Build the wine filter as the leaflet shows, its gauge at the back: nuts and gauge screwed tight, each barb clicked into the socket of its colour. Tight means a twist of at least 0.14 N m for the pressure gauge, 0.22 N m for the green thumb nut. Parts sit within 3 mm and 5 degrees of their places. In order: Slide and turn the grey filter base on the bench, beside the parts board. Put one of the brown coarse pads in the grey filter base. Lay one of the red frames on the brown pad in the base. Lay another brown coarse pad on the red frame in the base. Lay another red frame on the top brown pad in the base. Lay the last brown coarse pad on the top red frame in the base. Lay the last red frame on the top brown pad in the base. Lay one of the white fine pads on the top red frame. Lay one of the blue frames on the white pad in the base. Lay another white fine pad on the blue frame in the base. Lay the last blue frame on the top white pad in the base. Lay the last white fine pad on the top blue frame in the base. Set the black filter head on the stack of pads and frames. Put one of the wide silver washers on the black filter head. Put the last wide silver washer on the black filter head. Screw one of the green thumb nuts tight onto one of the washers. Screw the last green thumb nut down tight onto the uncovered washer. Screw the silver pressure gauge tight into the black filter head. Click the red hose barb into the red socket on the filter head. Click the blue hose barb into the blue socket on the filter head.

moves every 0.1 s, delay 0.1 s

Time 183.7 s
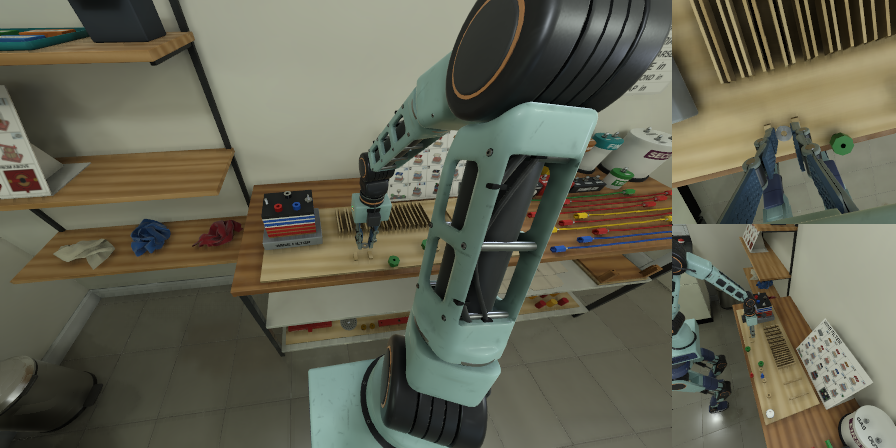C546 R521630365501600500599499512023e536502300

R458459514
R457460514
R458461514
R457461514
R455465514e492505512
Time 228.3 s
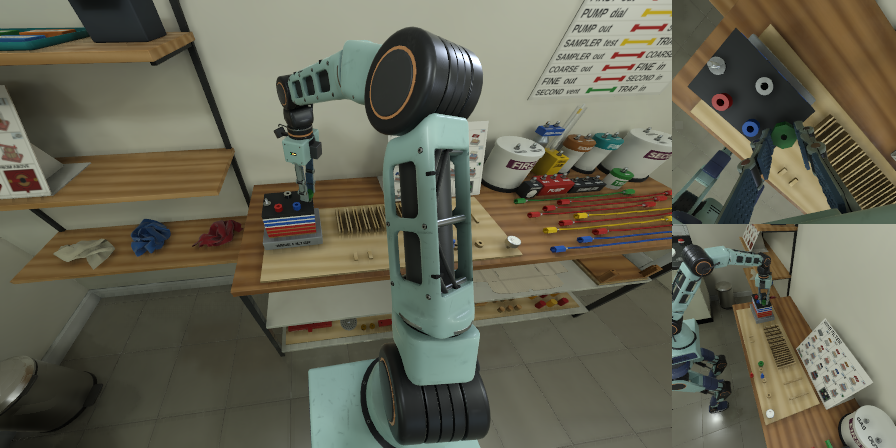C546 R479604391501600500554499584032e523513318

R501501500500555500500
R501501500500555500500
R501501500501554500500
R501501500501554500500
R501501500500554500500
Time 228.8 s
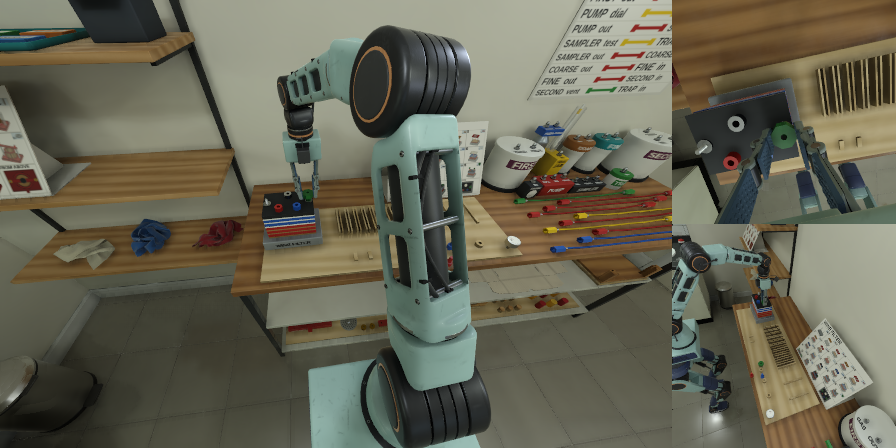C546 R479604391501600500600499497032e518512316

R501501500500554500500
R501501500501555500500
R501501500500555500500
R501501500500554500500
R501502500500554500500
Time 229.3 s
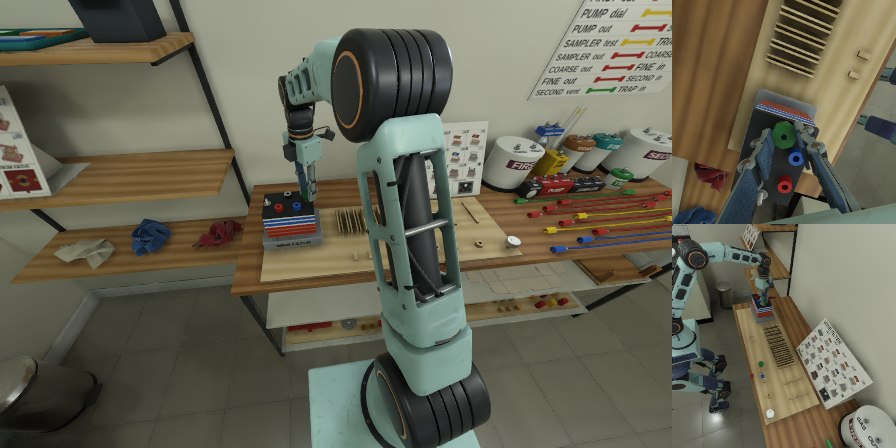C546 R479604391500600500550500413032e513511313

R501502500500555500500
R501502500500542500500
R501502500500521500500
hold
hold
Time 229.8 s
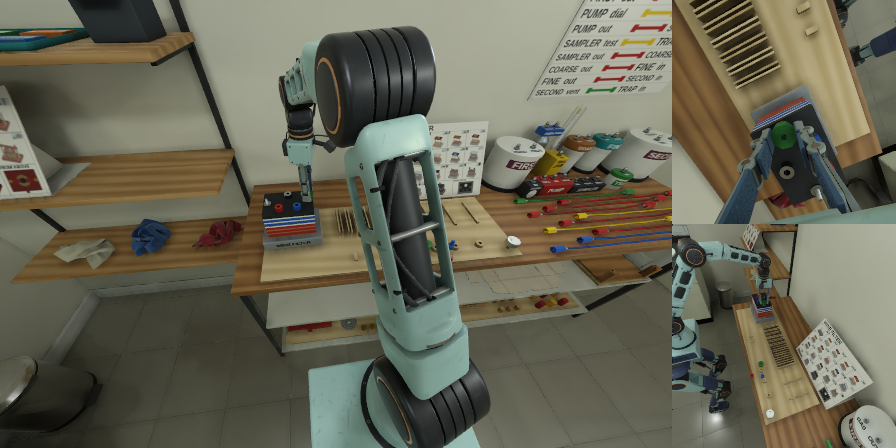C546 R479604391500600500493500400032e509511312

R501502500500516500500
R501502500500529500500
R501501500500523500500
R501501500500511499500
hold
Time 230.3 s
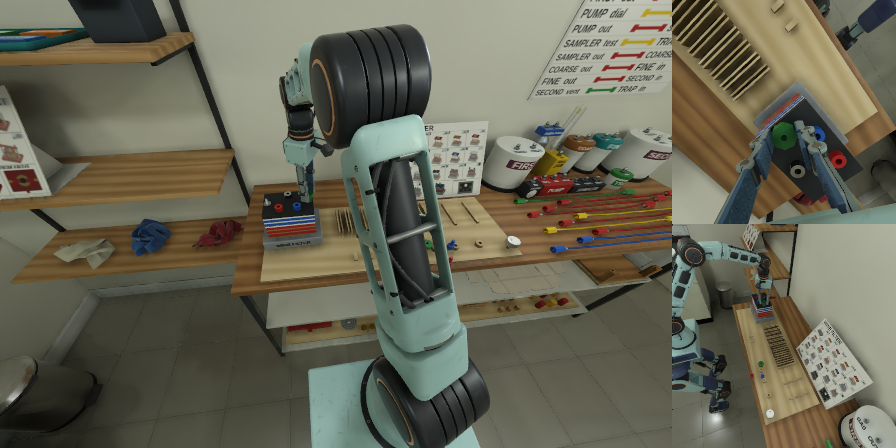C546 R479604391500600500468501405034e508511311

hold
R501501501500503500514
R500501501500503500510
R500500500
hold
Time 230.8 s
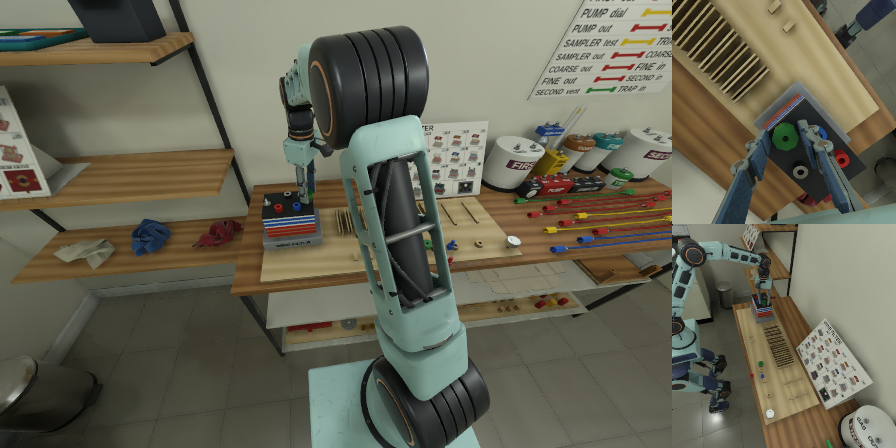C546 R479605391501600500466500406044e508511311

hold
hold
R500496500
R501490500500498500504
R507485499500493500500
R514485497500487500500
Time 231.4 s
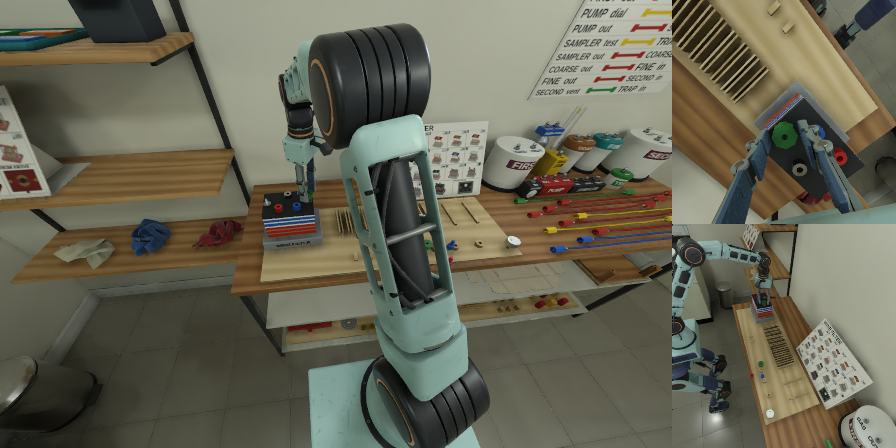C546 R480602391501600501468501405048e509510310

R524491495500478500500
R531498493500471500500
R536504492499468500500
R536507492499467500500
R536509493500467500500
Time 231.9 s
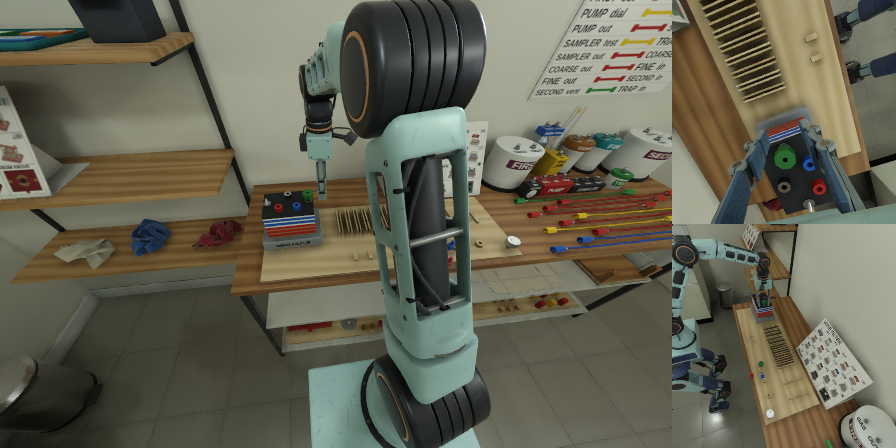C546 R495600388500600500515500401048e518506306

R536509492500467499500
R536509492500466499500
R536509492500466500500
R536509493500467500500
R536510492500466499500
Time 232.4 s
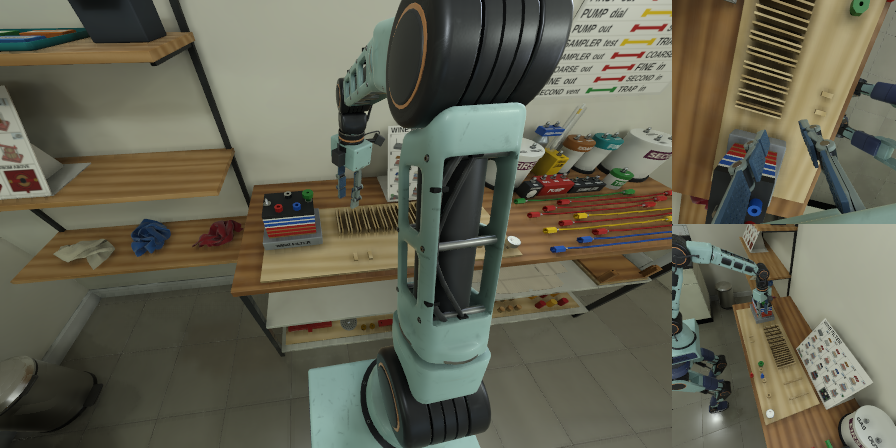C546 R515605384500600501571500430048e527503302

R536510492499466499500
R536510493499467500500e518499498
R536512493500467500500
R537513492500466500500
R536513492500466499500
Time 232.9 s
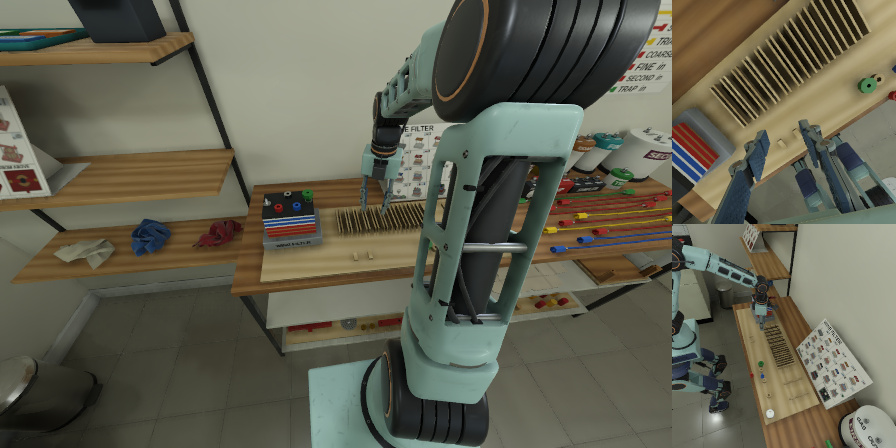C546 R535611379500600500599500486048e536502300

R537514493500467499500
R536514493500467500500
R536515492500466500500
R536516492500466500500
R536517492500467499500
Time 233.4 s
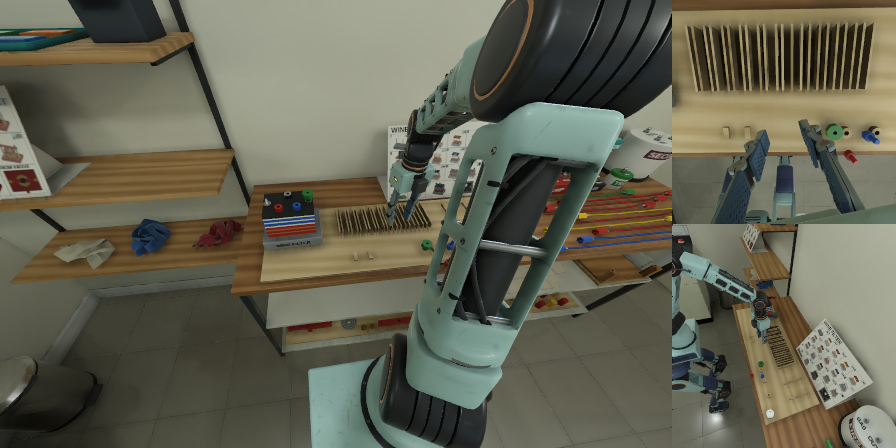C546 R555619375500600500588500548048e544503301

R536518492500467499500
R535517493500467500500
R534517493500468500500
R532516494500471499500
R524513495500478499500
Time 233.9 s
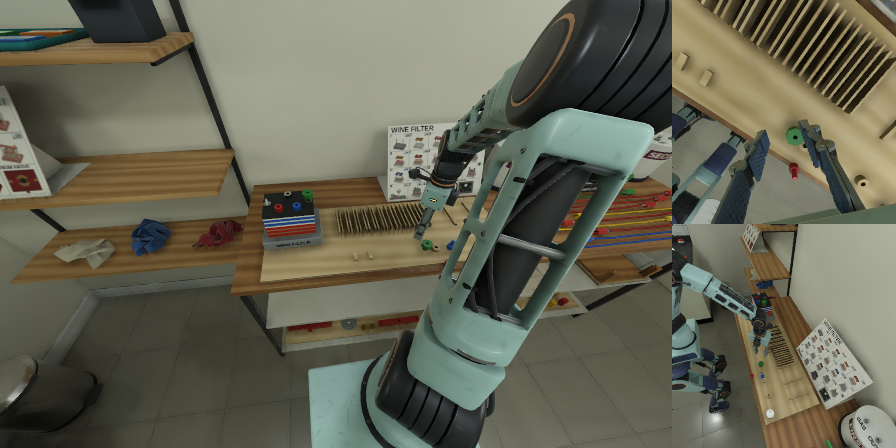C546 R574628371500600499544501590048e555507303

R515508497500486500500
R506503498500493500500
R502501499
hold
hold
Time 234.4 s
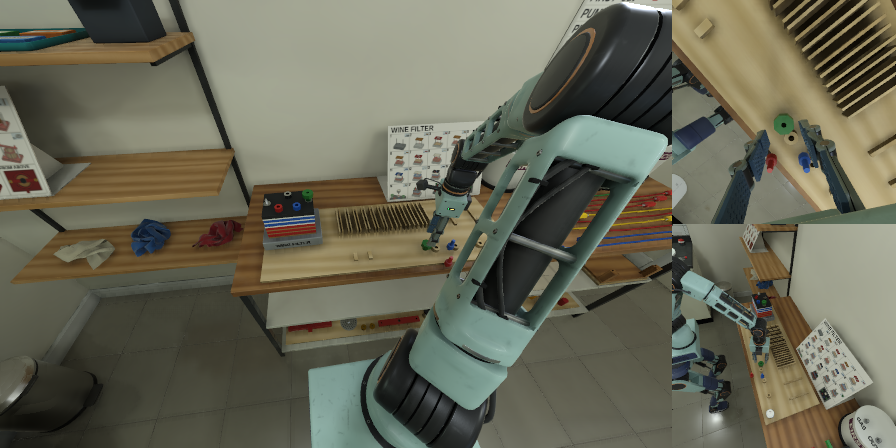C546 R580631370500600499527501596048e558508304

R500504500500507500500
R499510500500513499500
R499517500500514499500
R499521500500512500500
R500518500500507500500
